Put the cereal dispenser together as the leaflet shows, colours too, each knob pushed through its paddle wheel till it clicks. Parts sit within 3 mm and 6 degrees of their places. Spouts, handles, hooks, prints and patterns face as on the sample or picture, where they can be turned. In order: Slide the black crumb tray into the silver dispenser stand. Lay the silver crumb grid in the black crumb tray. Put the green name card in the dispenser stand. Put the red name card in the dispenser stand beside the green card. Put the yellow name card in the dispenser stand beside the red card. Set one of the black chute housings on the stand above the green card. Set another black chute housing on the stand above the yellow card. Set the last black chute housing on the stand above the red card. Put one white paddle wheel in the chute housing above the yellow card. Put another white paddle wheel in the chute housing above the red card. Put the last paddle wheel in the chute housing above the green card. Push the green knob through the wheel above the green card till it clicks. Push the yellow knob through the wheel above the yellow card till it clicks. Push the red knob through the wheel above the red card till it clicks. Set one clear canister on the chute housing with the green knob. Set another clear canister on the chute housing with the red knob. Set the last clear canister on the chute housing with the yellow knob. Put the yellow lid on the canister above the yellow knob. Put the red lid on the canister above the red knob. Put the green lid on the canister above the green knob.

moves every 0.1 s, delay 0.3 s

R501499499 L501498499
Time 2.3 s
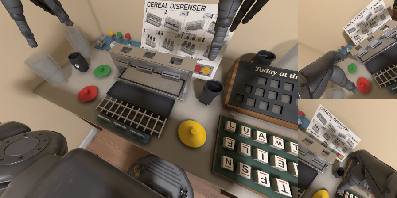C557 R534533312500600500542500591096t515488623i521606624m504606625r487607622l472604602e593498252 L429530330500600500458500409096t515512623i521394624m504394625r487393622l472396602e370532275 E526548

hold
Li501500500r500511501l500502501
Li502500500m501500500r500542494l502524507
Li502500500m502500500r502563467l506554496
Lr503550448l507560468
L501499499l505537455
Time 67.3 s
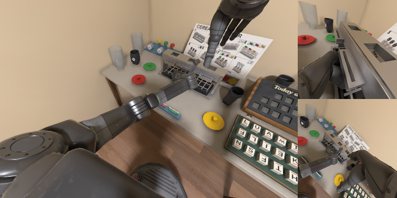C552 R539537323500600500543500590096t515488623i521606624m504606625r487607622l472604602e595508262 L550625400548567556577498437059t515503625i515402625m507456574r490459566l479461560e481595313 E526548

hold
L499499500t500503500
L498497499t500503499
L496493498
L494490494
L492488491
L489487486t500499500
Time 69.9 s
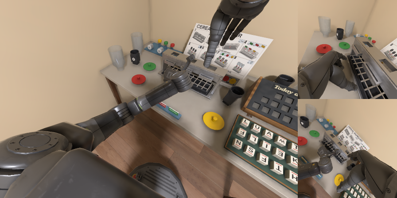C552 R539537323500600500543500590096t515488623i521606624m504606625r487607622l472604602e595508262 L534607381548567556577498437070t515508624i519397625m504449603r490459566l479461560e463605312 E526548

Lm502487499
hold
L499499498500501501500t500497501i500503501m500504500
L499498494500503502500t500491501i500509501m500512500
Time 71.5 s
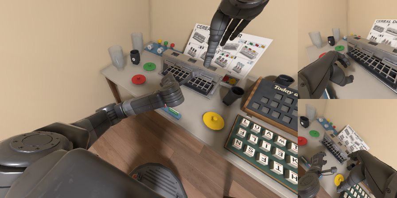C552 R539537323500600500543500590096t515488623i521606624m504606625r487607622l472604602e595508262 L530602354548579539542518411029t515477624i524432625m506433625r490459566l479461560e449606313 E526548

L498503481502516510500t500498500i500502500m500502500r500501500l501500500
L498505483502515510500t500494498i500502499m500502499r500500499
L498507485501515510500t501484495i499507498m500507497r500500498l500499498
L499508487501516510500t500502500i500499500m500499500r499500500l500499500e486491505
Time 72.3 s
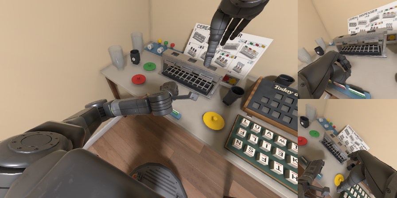C552 R539537323500600500543500590096t515488623i521606624m504606625r487607622l472604602e595508262 L528606339537590524494528404004t516461621i523442624m506442623r490460565l479460559e438602316 E526548

L500510490502515510500
L500510490502516510500
L499510489502516510500
L499510489501516510500
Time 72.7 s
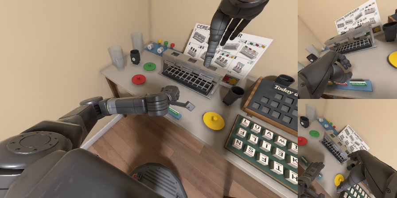C552 R539537323500600500543500590096t515488623i521606624m504606625r487607622l472604602e595508262 L527611335527595518467527410014t515468624i524438625m506438625r490460566l479461560e432598318 E526548

L500510490501515510500
L500508492501512508500
L500504494501508506500e499493504
L500502496501504503500e499495503
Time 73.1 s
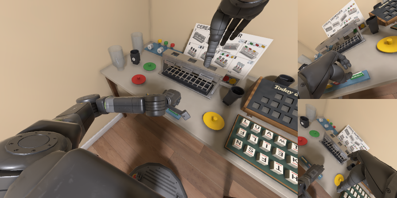C552 R539537323500600500543500590096t515488623i521606624m504606625r487607622l472604602e595508262 L527616331516597515444522420015t515468625i524438625m506438625r490460566l479461560e430595319 E526548

hold
hold
hold
hold
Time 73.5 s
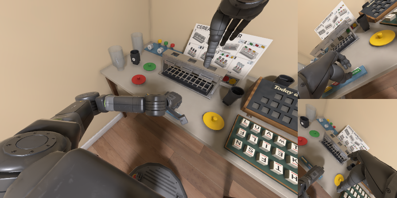C552 R539537323500600500543500590096t515488623i521606624m504606625r487607622l472604602e595508262 L526618329512598515437520425015t515468625i524438625m506438625r490460566l479461560e430593320 E526548

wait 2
L500503499499501500500
L500508499499501501500
L500511499499500501500
L501510498
L501506498
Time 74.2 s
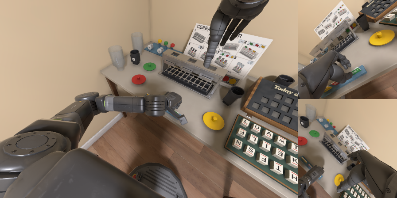C552 R539537323500600500543500590096t515488623i521606624m504606625r487607622l472604602e595508262 L526619329512598514436519425015t515468625i524438625m506438625r490460566l479461560e429594320 E526548

L500502499
hold
hold
hold
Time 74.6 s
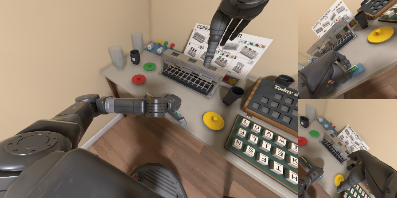C552 R539537323500600500543500590096t515488623i521606624m504606625r487607622l472604602e595508262 L526623329512598514436518425015t515468625i524438625m506438625r490460566l479461560e429595319 E526548

L500500499t500494500i500505500m500505500
hold
L500500499t500494500i500506500m500505500
Lt500495500i500506500m500505500
Lt500495500i500506500m500505500
Lt500500499i500501500m500503500
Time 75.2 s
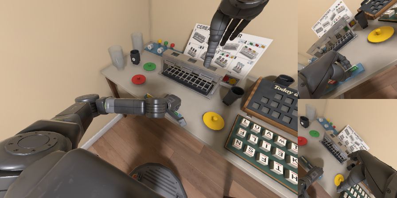C552 R539537323500600500543500590096t515488623i521606624m504606625r487607622l472604602e595508262 L526623329512598514436518425004t515462625i524443626m506443625r490460566l479461560e429595319 E526548

Lt502480492i497509496m499508496r500500498l500500499
Lt505462480i495518491m499515490r500500497l500500497
L501495499t508452468i494524486m498521485r500500497l501500497
L501488500r500500497
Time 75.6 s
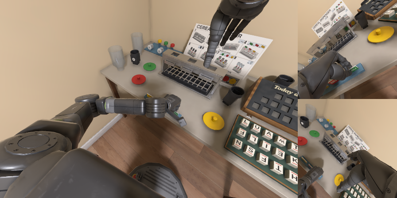C552 R539537323500600500543500590096t515488623i521606624m504606625r487607622l472604602e596508262 L526623329512598514436518425000t515461624i524446626m506446626r490460566l479461559e429595319 E526548

L501480507m501521486r500500497l501499498
L500476517t508455469i494524487r500500497l501500498
L501476531500500501500r500500497l500500498
L501478542r500500497l500500498
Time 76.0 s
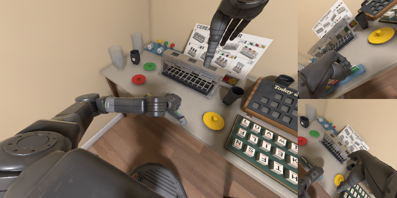C552 R539537323500600500543500590096t515488623i521606624m504606625r487607622l472604602e596508262 L527620329512598514436518425000t515458624i524446625m506446625r490460562l479461556e429595319 E526548

L501479547501500501500e500478513
L501480548501500501500t507456470i494525486r500499498l500499498
L502480547501500501500
L502480547501500501500
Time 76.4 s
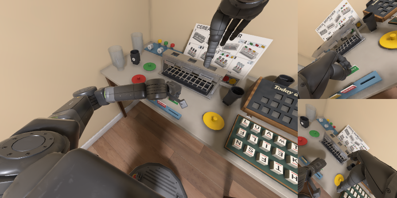C552 R539537323500600500543500590096t515488623i521606624m504606625r487607622l472604602e595508262 L527610346510599514436517425000t515458624i523446625m506446625r490460559l479460553e429586324 E526548

L502479547501500501500r499499499l500499499
L502479547501500501500
L502479547501500501500
L501480547r500499499
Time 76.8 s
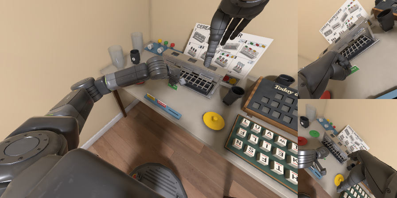C552 R539537323500600500543500590096t515488623i521606624m504606625r487607622l472604602e595508262 L527603365508599514436516425000t515458624i524446625m506446625r490459557l478459552e432579328 E526548

L501480548501499501500
L502480547502499501500
L502480546e523479508
L502481545501500501500
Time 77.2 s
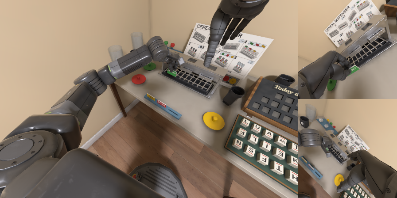C552 R539537323500600500543500590096t515488623i521606624m504606625r487607622l472604602e595508262 L527595385507599515436516425000t515458624i524446625m506446625r490458556l478458551e438573332 E526548

L501487537501500501500
L501495528501500501500
L501502515
L500506505
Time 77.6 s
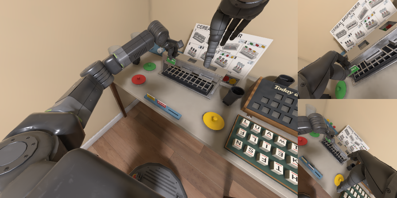C552 R539537323500600500543500590096t515488623i521606624m504606625r487607622l472604602e595508262 L528588404505599515436515425000t515458624i524446625m506446625r490458556l478458551e448565334 E526548

L500505499
hold
hold
hold
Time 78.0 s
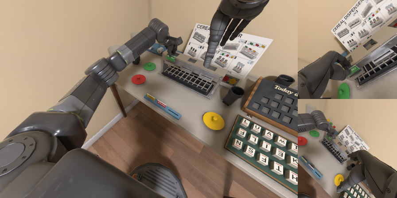C552 R539537323500600500543500590096t515488623i521606624m504606625r487607622l472604602e595508261 L528590408505599516435515425000t515458624i524446625m506446625r490458556l478458551e450564335 E526548

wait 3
L500500500500499501500
L500502500499498502500
L500503500
L500502499
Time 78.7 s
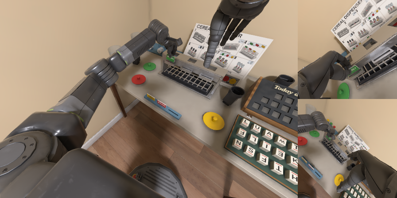C552 R539537323500600500543500590096t515488623i521606624m504606625r487607622l472604602e595508261 L528591408505599516436515425000t515458624i524446625m506446625r490458556l478458551e450565334 E526548

L500502499
L500502498499500499500
L500504498498500498500
L500505499497500498500
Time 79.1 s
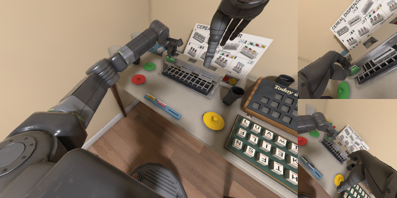C552 R539537323500600500543500590096t515488623i521606624m504606625r487607622l472604602e595508262 L528592408503599515437514424000t515458624i524446625m506446625r490458556l478458551e451565335 E526548

L499506500497500498500
L499507500498500498500
L499507500498500499500
hold
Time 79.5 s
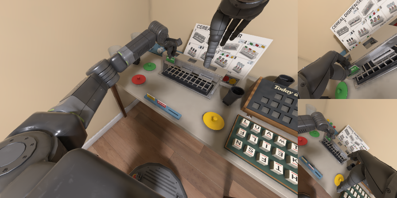C552 R539537323500600500543500590096t515488623i521606624m504606625r487607622l472604602e595508262 L528592409507599512437514424000t515458624i524446625m506446625r490458556l478458551e451566335 E526548

hold
L499507499t506457471m498522485r500499499
hold
L499505499500500501500
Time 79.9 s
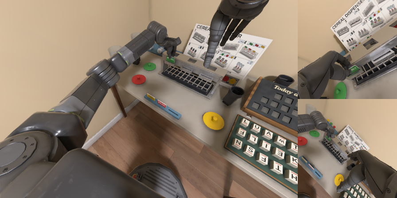C552 R539537323500600500543500590096t515488623i521606624m504606625r487607622l472604602e596508262 L528593409508599511437514423000t515458624i524446625m506446625r490458556l478458551e452566335 E526548

L499501498502500503500
L500498498503500504500
L500494498503500504500
L500492498502500503500
L500494498502500502500
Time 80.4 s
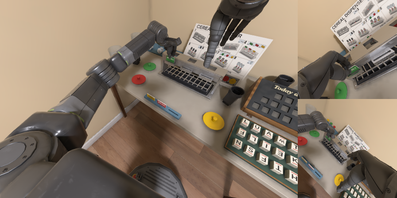C552 R539538323500600500543500590096t515488623i521606624m504606625r487607622l472604602e595508262 L528592408506599513437514424000t515458624i524446625m506446625r490457556l478458551e451565335 E526548

hold
hold
hold
hold
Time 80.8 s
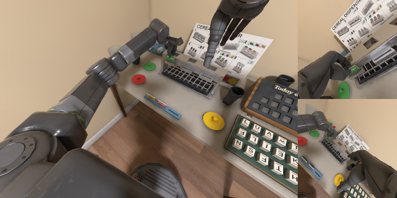C552 R539537323500600500543500590096t515488623i521606624m504606625r487607622l472604602e595508262 L528591408503599515436514424000t515458624i524446625m506446625r490457556l478458551e451564335 E526548

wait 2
L501499497499500500500
L501500496498501499500
L501501497
L500502498
L500502499
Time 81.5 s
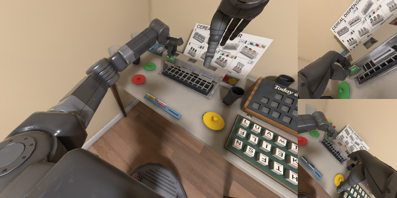C552 R539537323500600500543500590096t515488623i521606624m504606625r487607622l472604602e595508261 L528591408503599514436513424000t515458624i524446625m506446625r490457556l478458551e452564335 E526548

L500502499499500499500
L500502499498500498500
L500502499497500497500
L499503499498500497500
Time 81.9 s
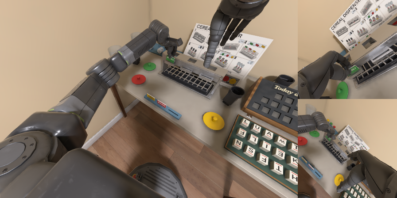C552 R539537323500600500543500590096t515488623i521606624m504606625r487607622l472604602e595508261 L528592408504599513436513424000t515458624i524446625m506446625r490457556l478458551e451565334 E526548

L499503499498500497500
L499501499
hold
hold
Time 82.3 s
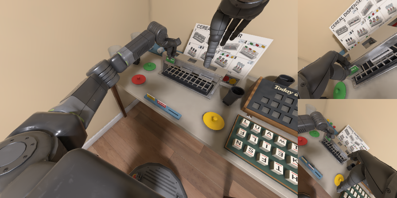C552 R539537323500600500543500590096t515488623i521606624m504606625r487607622l472604602e595508261 L528594408508599510436513424000t515458624i524446625m506446625r490457556l478458551e451566334 E526548

R505499496501499500500 L500500499t503476489i496514494m499512493
R512499492503499499500 L500501499t499500500i500501500m500501500
R523499487506498498500 Lt500501500i500499500m500499500
R532499482507496497500 Lt500501499i501498500m501498500
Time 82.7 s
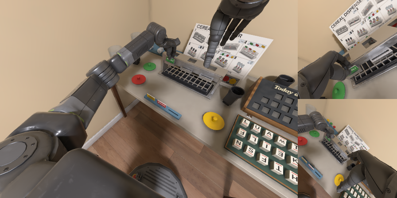C552 R540537323500600500542499591096t515488623i521606624m504606625r487607622l472604602e596508261 L528594408509599509437513424000t515458624i524446625m506446625r490457556l478458551e451567334 E526548

R537500480508495497500 L501499498t500500499i500498500m500497500
R537500480508496497500 L501497498t500501499i500497499m500496500
R528499484506497498500 L500491498t500507500i500494500m500490501r500502504l500501501
R517499489504498498500 L499485498t500508500i500495500m501489501l501502505
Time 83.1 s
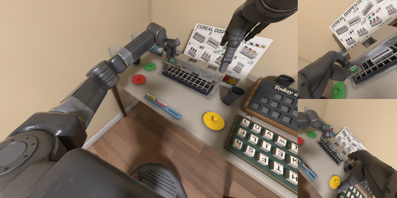C552 R549537318503600508539491592096t515488623i521606624m504606625r487607622l472604602e604510255 L528594408509599509437513424002t515462624i524444626m506445624r490457556l478458551e451567334 E526548

R507499495 L495478494t500505501m501494501r500502507l500501504
L492475488m500501500l500501503
L489487476t500499500r500500504l500500502e476501499
L488504463501500499500m500503500r500500502e466511496
